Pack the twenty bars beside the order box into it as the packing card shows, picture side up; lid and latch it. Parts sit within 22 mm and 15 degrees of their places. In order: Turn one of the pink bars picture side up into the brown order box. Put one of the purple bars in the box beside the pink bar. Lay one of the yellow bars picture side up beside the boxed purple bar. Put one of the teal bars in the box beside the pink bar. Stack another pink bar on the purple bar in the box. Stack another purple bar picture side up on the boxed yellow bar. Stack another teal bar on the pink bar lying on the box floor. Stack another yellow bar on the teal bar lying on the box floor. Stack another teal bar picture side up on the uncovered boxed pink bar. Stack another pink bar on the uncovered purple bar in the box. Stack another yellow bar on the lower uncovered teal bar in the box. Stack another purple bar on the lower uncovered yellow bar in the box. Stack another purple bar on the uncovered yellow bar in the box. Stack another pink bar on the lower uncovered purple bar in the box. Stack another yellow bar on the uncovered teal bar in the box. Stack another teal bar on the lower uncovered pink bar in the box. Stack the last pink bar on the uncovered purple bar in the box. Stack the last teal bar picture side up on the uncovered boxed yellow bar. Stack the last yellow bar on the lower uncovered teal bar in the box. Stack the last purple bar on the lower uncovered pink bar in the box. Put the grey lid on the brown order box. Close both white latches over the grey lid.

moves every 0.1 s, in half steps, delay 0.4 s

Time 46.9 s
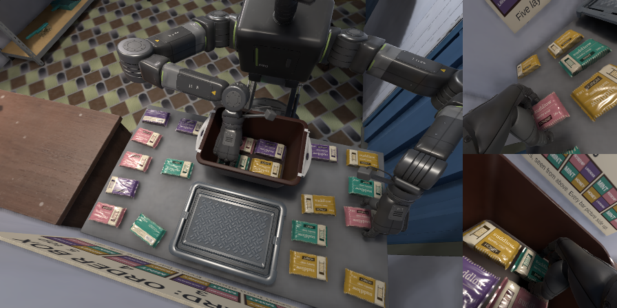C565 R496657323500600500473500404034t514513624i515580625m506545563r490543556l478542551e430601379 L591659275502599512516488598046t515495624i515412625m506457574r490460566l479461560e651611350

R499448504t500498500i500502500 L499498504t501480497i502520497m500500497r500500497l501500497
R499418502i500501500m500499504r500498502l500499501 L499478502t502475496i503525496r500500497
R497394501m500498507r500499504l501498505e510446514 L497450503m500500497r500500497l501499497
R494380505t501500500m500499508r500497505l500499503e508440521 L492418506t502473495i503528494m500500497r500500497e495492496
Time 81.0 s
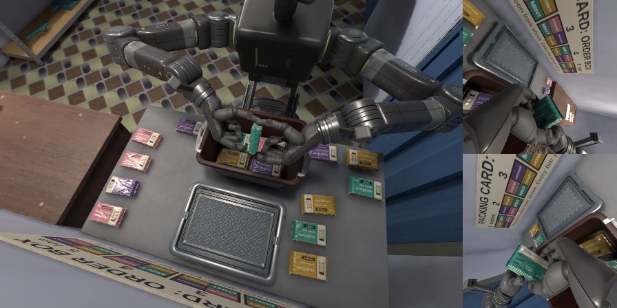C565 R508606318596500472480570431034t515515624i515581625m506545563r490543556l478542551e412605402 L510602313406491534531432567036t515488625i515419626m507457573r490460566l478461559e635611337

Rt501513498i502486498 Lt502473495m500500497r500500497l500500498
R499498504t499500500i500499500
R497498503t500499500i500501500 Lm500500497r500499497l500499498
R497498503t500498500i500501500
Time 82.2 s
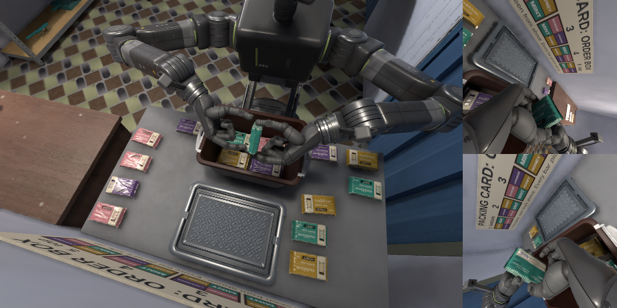C565 R502606320596501473479569431042t515510625i514587625m506545564r490543557l478541551e409607407 L510602313406491534531432567035t514487624i515420625m507456563r490458557l478458551e635611337

R396510457491478560500r500500502 L512492516477518467500
R396512457491478560500m500500501r500500502 L513492519473520460500
R398512457491478560500l501500501 L512490521470522457500
R398514457489480560500 L512490523468522456500
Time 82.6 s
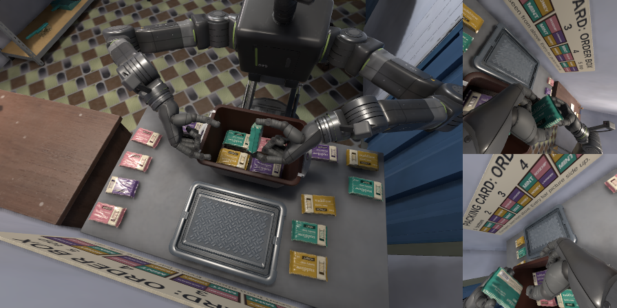C565 R480609315594529483468558425046t515505625i515588625m506543573r490541562l478540557e409608408 L511602314407498537529434569035t514487624i515420625m507455562r490458556l478458551e634610337

R400516458490480558500r500499501e525476466 L512490523468522456500e464440495
R400524458491482556500l500499501 L512492523468522454500
R404528459492484552500r500499501 L510494522468522454500
R404536459491484548500 L509496524468522454500
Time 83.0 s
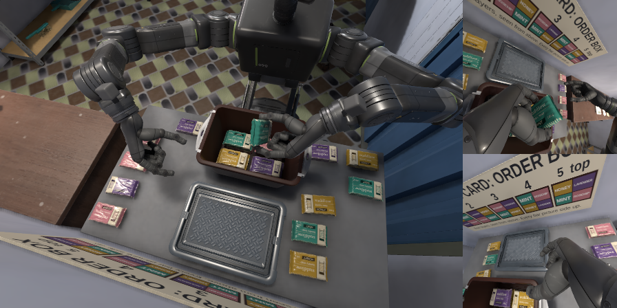C565 R458613306577564494461539417046t515505625i514588625m506543574r490541564l478540558e413604401 L513602317417529547522440577035t514487624i515420625m507455562r490458556l478458551e630603336

R406542460492486544500 L511502525468522456500
R406548460494486540500 L512512529470522457500
R408550460492488537500 L513526531468522456500
R408554460492488537500 L514540534468522454500e466464508
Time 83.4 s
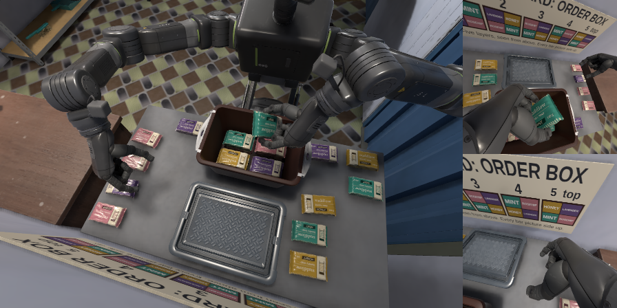C565 R436619298549587498462519410046t515505625i514588625m506543574r490540566l478539560e417600395 L516602321439563548518453586035t514487624i515420625m507455562r490458556l478458551e622591336

R411556463493488536500 L517548533470522457500e470468509
R417562465494488534500 L515548532474520462500
R433566472495492528500 L515544526478516470500
R462560482496496518500 L510530520484510478500
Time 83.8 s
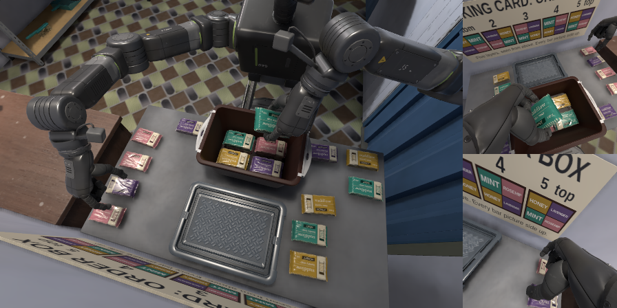C565 R416629289524597498468506406046t515505625i514588625m506543574r490540566l478539560e421603389 L520606326469587538519467592035t514487624i515420625m507455562r490458556l478458551e614583337

R485544493497498510500 L508516513490506486500
R498522499
R502502501
hold
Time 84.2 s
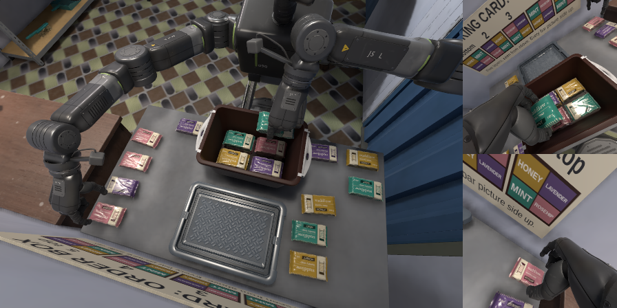C565 R398642282503600496475497403046t515505625i514588625m506543574r490540566l478539560e426608381 L523617332499597522525479594035t514487624i515420625m507455562r490458556l478458551e609577338

hold
hold
hold
hold
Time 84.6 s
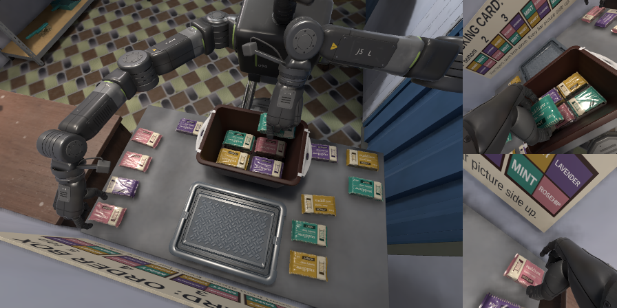C565 R396648281500600495476495403046t515505625i514588625m506543574r490540566l478539560e426612381 L524619333506598518526481595035t514487624i515420625m507455562r490458556l478458551e607576339

R505496504
hold
hold
hold
R507510504502500501500e504498495 L501518503501500498500
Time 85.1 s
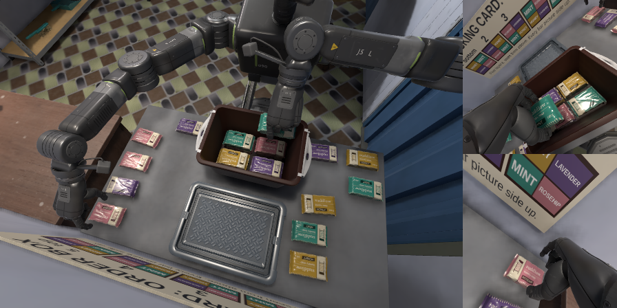C565 R396648281499600495476495403046t515505625i514588625m506543574r490540566l478539560e426612380 L524619333505598518526481595035t514487624i515420625m507455562r490458556l478458551e607576339

R509524505506502500500 L501544503499502497500
R507536504 L501574503499502497500
R506540502 L502588501499500497500
R503536503 L502590501
R503524503500500500500 L501578503e495530484
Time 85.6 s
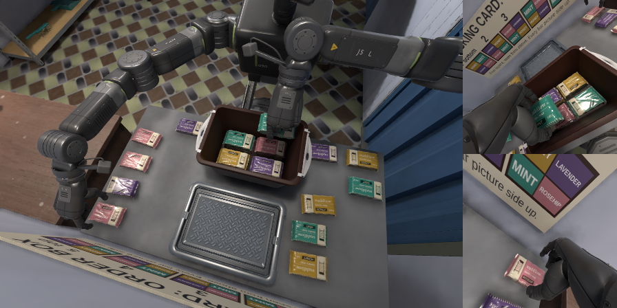C565 R396649281499600495476495403046t515505625i514588625m506543574r490540566l478539560e426611381 L524620333506598518526481595035t514487624i515420625m507455562r490458556l478458551e607577338

R503512505 L503558503
L503538503
R503496503 L501520503
hold
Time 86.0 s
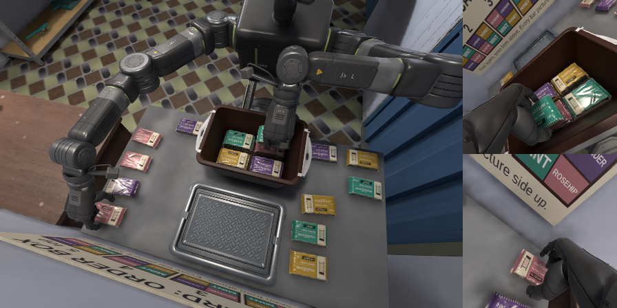C565 R397657281500600498475498403046t515505625i514588625m506543574r490540566l478539560e425614381 L524637333508598518526481595035t514487624i515420625m507455562r490458556l478458551e606583334

hold
hold
hold
hold
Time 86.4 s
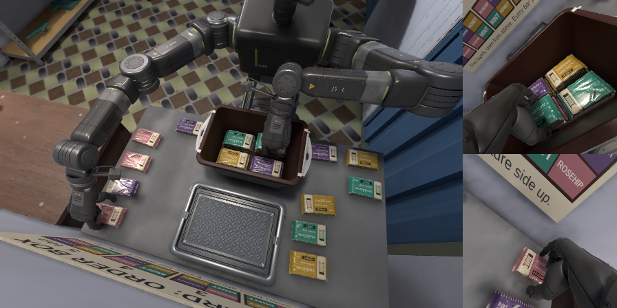C565 R397659282500600498475498403046t515505625i514588625m506543574r490540566l478539560e425615381 L524647333508598518526481595035t514487624i515420625m507455562r490458556l478458551e605587332

L504496499
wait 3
R503498503t500502500i500498500 L502496501t502479497i502520497
Rt500507500i500492500 L502494501t501493500i501507500
R503500503t500511500i500488500 Lt500501500i500499500
